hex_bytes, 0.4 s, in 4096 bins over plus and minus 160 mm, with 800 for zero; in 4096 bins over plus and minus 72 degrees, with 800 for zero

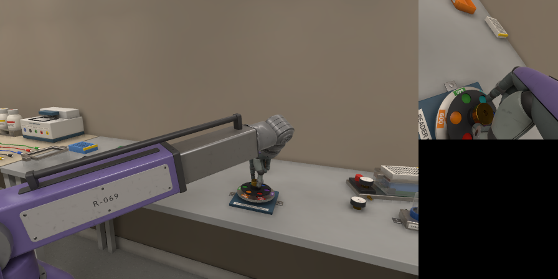R 159 360 789, 0 100 0, -15 0 99, 22, tips 15 19 122, 15 76 123, 6 36 87, -9 31 78, -18 32 70. Base. Camera 431, 0 27 96, 100 0 0

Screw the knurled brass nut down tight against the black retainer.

7FC7F37FF8017FE84FFFF80088580080E74D7F4800800800800800800800800800800800800
